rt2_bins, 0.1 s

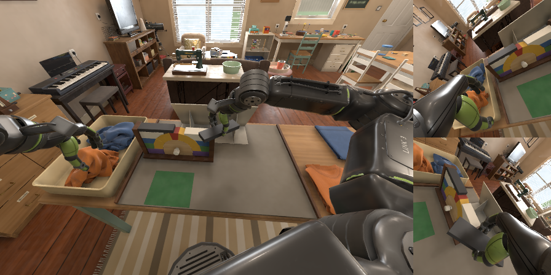R 451 -206 1043, -1 -1 -100, 98 19 -1, 40, tips 15 18 124, 24 73 125, 6 73 125, -10 42 56, -22 42 51. L 435 197 1077, 1 1 -100, -98 19 0, 62, tips 14 -8 124, 24 -85 125, 6 -85 125, -10 -40 66, -21 -39 60. Base. Head -20 45. Camera 98 -28 1387, 66 -24 -71, -34 -94 0

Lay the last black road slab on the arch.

0 145 140 128 128 128 107 187 128 128 128 128 128 128 128 128 128 128 128 128 128 128 128 128 128 128 128 128 128 90 128 128 128 128 128 128 128 128 128 128 128 128 128 128 128 128 128 128 128 128
